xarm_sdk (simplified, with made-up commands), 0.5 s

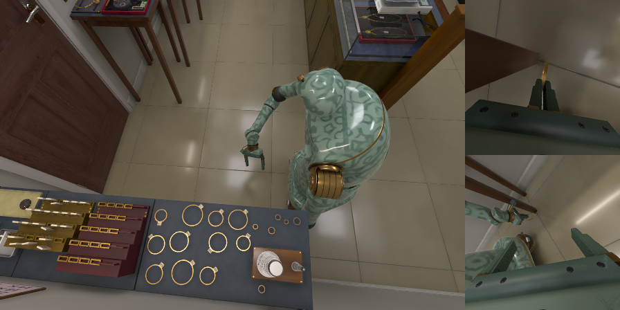R 451 18 382, -21 65 -73, 84 -26 -47, 110. L 239 322 107, 11 18 -98, 16 -97 -16, 5. Base. Camera 469 501 1650, 10 -39 -92, -99 -16 -4
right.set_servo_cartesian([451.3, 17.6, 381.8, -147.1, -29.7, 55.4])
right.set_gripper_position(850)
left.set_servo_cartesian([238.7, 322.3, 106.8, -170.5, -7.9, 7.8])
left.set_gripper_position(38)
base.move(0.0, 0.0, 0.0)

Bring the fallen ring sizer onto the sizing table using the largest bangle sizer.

left.set_servo_cartesian([238.1, 323.6, 108.2, -170.4, -7.9, 7.6])
left.set_gripper_position(17)
base.move(-0.1, -0.2, 0.0)
